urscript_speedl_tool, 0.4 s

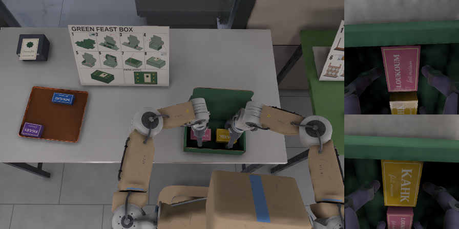R 250 1267 361, -14 99 1, -6 0 -100, 70, tips 0 -44 146, 0 43 147. L 135 1267 368, 14 99 -1, 6 0 100, 65, tips 0 41 146, 0 -40 147. Base. Camera 1297, 1 94 34, 100 -1 0

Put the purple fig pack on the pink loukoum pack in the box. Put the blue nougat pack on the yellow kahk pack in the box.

speedl(in_tool([-0.013, 0.022, -0.164, 0.00, 0.00, 0.00]), a=5) # right
rq_move(112) # right
set_thumb([0.000, 0.000, 0.000]) # right
set_index([0.000, 0.000, 0.000]) # right
speedl(in_tool([-0.013, -0.023, -0.165, 0.00, 0.00, 0.00]), a=5) # left
rq_move(123) # left
set_thumb([0.000, 0.000, 0.000]) # left
set_index([0.000, 0.000, 0.000]) # left
set_base([0.000, 0.000, 0.000])
